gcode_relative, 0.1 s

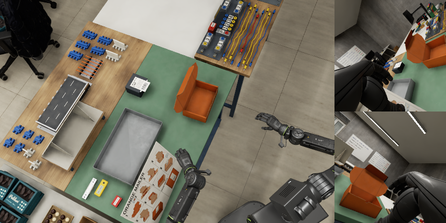R 499 -256 212, 63 34 -69, 68 18 71, 66, tips 13 0 105, 18 79 105, 3 79 105, -11 79 102, -23 80 90. L 520 221 321, 36 0 -93, -92 17 -35, 50, tips 13 -8 104, 17 -70 105, 4 -71 106, -10 -71 102, -23 -73 91. Base. Camera 119 414 1853, 40 -15 -91, -50 -86 -8

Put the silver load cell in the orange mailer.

T1 G91 G1 X0.0 Y0.0 Z0.0 A0.0 B0.0 C0.0 S65.7
T2 G91 G1 X0.0 Y0.0 Z0.0 A0.0 B0.0 C0.0 S49.8
M100 (base) -12.8 30.4 -2.1
